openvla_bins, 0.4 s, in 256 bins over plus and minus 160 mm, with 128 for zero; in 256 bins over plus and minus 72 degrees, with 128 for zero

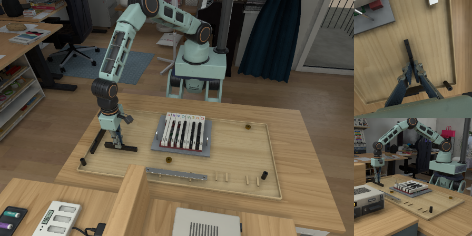R -251 106 960, 0 74 68, -17 67 -73, 10. Base. Camera 779, 0 -74 -68

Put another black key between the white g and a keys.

182 84 109 128 159 156 0 128 128 128
